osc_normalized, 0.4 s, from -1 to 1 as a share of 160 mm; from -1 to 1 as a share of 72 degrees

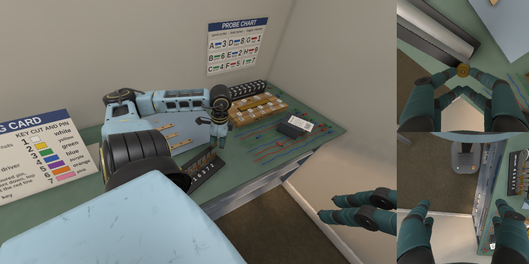R 282 -43 406, 0 0 -100, 0 100 0, 112, tips 19 -66 131, 19 66 131, -19 66 131, -19 -66 131. L 360 350 140, 5 -6 -100, 74 67 0, 19, tips 18 17 131, 19 -18 131, -19 -7 127, -19 6 127. Base. Head 59 47. Camera 94 70 618, 35 58 -73, 86 -51 0

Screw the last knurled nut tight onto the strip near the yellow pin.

[0.000, 0.000, 0.000, 0.000, 0.000, 0.000, -1.00, 0.000, 0.000, 0.000, 0.000, 0.000, 0.000, 0.000, 0.000, 0.000, 0.000, 0.000, 0.000, -0.094, -0.004, 0.000, 0.001, 0.000, -0.691, 0.94, 0.000, 0.000, 0.000, 0.000, -0.012, 0.003, 0.000, -0.007, 0.007, 0.000, 0.007, 0.007, 0.000, 0.000, 0.000, 0.000, 0.000]
